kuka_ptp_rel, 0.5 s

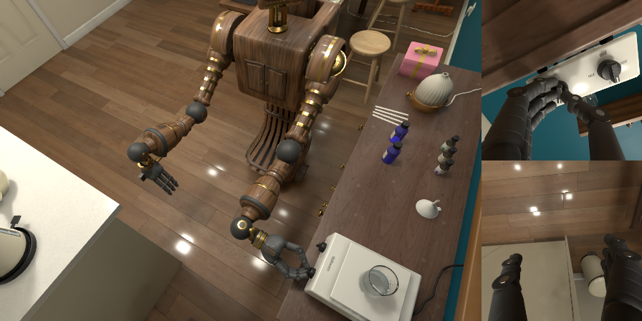R joints 53 0 61 0 -114 -90, 698 -237 745, 0 0 -100, 0 100 0, 126, tips 0 -75 145, 23 74 147, 0 74 147, -23 74 147. L joints 57 -1 37 -82 -92 -34, 731 451 854, 0 99 -15, -87 7 48, 3, tips 0 7 143, 23 -15 147, 0 -14 146, -23 -15 147. Torso joints 546. Camera 919 423 1750, -41 -34 -85, -52 85 -9

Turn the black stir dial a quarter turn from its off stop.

L: PTP_REL {A1 -0.02, A2 0.00, A3 -0.11, A4 -0.05, A5 -0.02, A6 -36.62}
L: GRIP(0.6)
